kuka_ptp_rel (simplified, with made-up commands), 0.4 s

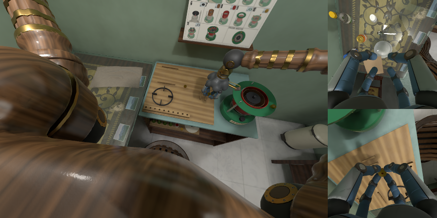R joints 36 101 -112 116 90 -65 -44, 588 -113 923, 1 0 -100, -52 85 0, 19, tips 0 -19 178, 20 0 178, 0 19 178, -19 0 178. L joints 42 110 78 116 -112 -92 -2, -8 732 1211, 0 1 -100, 93 -37 0, 50, tips 0 35 179, 35 0 178, 0 -34 179, -35 0 179. Torso joints 333. Base. Camera 92 25 1555, 39 16 -91, 37 -93 0

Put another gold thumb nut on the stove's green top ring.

R: PTP_REL {A1 4.98, A2 1.86, A3 3.15, A4 -2.30, A5 4.42, A6 -1.99, A7 -24.83}
R: GRIP(4.3)
L: PTP_REL {A1 0.04, A2 -0.19, A3 0.30, A4 0.16, A5 0.29, A6 0.21, A7 -0.08}
L: GRIP(50.2)
SET_torso({t1 3.3})
